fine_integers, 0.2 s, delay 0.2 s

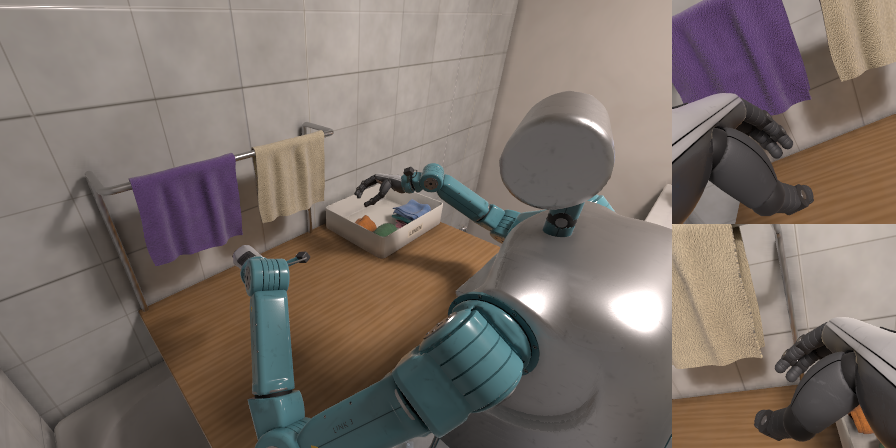R 633 -168 280, 34 74 -58, 94 -32 14, 45, tips 15 17 124, 21 77 126, 4 77 125. L 576 260 248, 38 -33 -86, -92 -14 -36, 44, tips 15 -17 124, 21 -77 125, 4 -77 125. Base. Camera -27 539 762, 64 -57 -51, -67 -74 -1
63327,-16786,28017,-19568,-15011,-11252,4544,1483,1661,12395,2116,7688,12570,389,7722,12500,57558,25975,24757,-22153,20441,-8181,4438,1492,-1726,12427,2117,-7659,12532,392,-7668,12537,0,0,0

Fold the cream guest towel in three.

63966,-17437,27513,-18960,-13229,-12863,4538,1462,1668,12396,2119,7682,12573,391,7730,12497,58815,24969,25276,-24627,17689,-10183,4470,1506,-1701,12428,2113,-7695,12528,395,-7704,12532,1,-26,1
